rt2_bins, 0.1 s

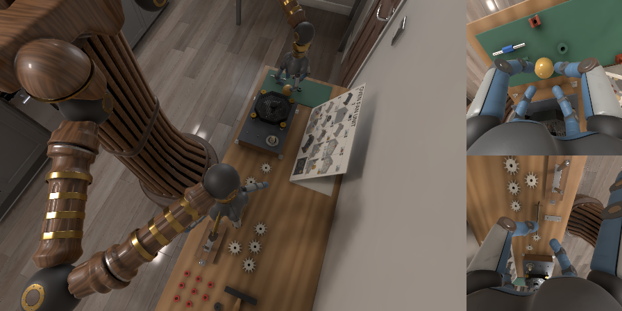R 494 -380 1136, 0 0 -100, -67 75 0, 40, tips 0 -30 179, 144 0 159, 0 30 179, -146 0 157. L 646 341 965, 0 0 -100, 94 34 0, 61, tips 0 40 179, 40 0 179, 0 -40 179, -40 0 179. Base. Camera 563 -538 1938, -10 39 -91, 98 22 -2

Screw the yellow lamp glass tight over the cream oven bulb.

0 128 128 128 128 128 128 202 128 128 128 128 128 128 128 128 128 128 128 128 128 127 120 128 128 128 175 128 128 128 128 128 128 128 128 128 128 128 128 128 128 128
